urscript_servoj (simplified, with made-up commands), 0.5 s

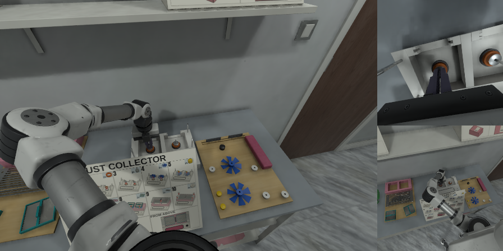R joints -43 106 123 89 71 59 144, 791 58 43, 0 0 -100, 0 -100 0, 5. Torso joints 677. Base. Camera 247 -18 673, 70 -15 -69, -21 -98 0
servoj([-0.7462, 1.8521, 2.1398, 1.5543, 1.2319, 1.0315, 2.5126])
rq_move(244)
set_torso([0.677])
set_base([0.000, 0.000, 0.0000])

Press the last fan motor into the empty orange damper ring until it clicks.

servoj([-0.7478, 1.8500, 2.1407, 1.5560, 1.2303, 1.0331, 2.5136])
rq_move(255)
set_torso([0.676])
